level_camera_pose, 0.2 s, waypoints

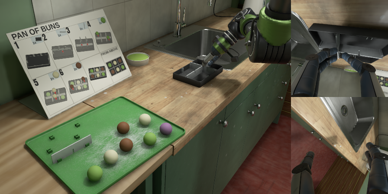R 606 412 1253, -17 77 62, -20 -64 74, 126, tips 0 -75 146, 12 74 147, -12 74 147. L 257 481 1121, -33 81 49, -70 14 -70, 10, tips 0 15 144, 12 -13 146, -12 -13 146. Base. Camera 540, 0 50 87, 100 1 0
R652603563483577562480436574126t500500500i500500500m500500500 L564620530467581549430514430010t500500500i500500500m500500500 B500500500

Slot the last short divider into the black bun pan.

L555614520462581545439514422015t500502501i500498500m500497500
